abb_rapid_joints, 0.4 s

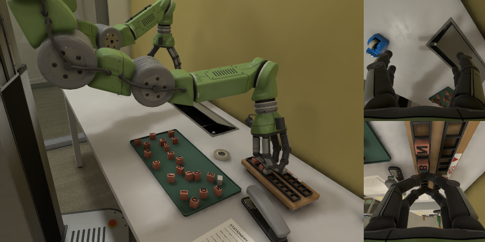R joints -8 16 41 38 10 -113 30, 621 -234 77, 11 -45 -89, 97 24 1, 0, tips 18 -3 145, 18 6 145, -18 5 146, -18 -4 146. L joints 34 -19 78 57 112 158 -133, 409 422 161, 0 0 -100, 86 -50 0, 126, tips 18 74 147, 18 -74 147, -18 -74 147, -18 74 147. Torso joints 689. Base. Camera 233 -716 504, 21 85 -48, 98 -21 6
T_ROB_R: MoveAbsJ [-8.3,16.5,41.3,38.3,9.9,-113.1,29.6], vmax, fine, tool0;
T_ROB_R: g_MoveTo 0.0;
T_ROB_R: Set_thumb [18.4,-2.6,144.9];
T_ROB_R: Set_index [18.4,6.5,145.2];
T_ROB_R: Set_middle [-18.4,5.1,146.3];
T_ROB_R: Set_ring [-18.4,-4.0,146.3];
T_ROB_L: MoveAbsJ [34.2,-19.2,78.3,57.2,111.7,157.5,-132.7], vmax, fine, tool0;
T_ROB_L: g_MoveTo 126.1;
T_ROB_L: Set_thumb [18.4,74.0,146.6];
T_ROB_L: Set_index [18.4,-74.1,146.5];
T_ROB_L: Set_middle [-18.4,-74.1,146.5];
T_ROB_L: Set_ring [-18.4,74.1,146.5];
Set_torso [688.5];
Set_base [0.0,0.0,0.0];

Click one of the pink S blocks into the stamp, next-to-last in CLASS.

T_ROB_R: MoveAbsJ [-8.4,16.7,42.3,38.2,10.6,-114.9,29.9], vmax, fine, tool0;
T_ROB_R: Set_thumb [18.8,24.0,126.5];
T_ROB_R: Set_index [18.4,-33.1,116.6];
T_ROB_R: Set_middle [-18.4,-35.2,114.7];
T_ROB_R: Set_ring [-18.4,36.3,113.9];
T_ROB_L: MoveAbsJ [34.3,-19.5,78.6,57.2,111.6,157.6,-132.9], vmax, fine, tool0;
